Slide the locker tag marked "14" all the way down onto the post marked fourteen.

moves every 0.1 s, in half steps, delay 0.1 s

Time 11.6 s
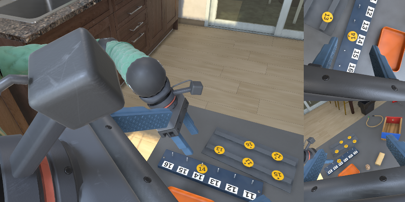C540 R511544284575543550556499417110e447625194 L520623351550585484469500405060e447618469

hold
hold
hold
hold
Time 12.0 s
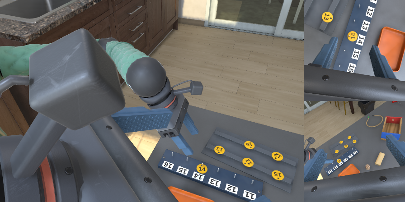C540 R511544284575543550556499417110e447625194 L520623351550585484469500405060e447619469

hold
hold
hold
hold
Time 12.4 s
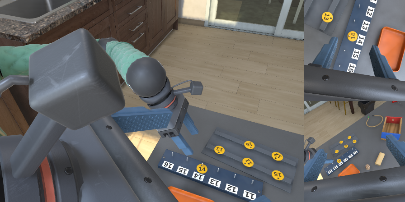C540 R511544284575543550556499417110e447625194 L520623351550585484469500405060e447619469

done
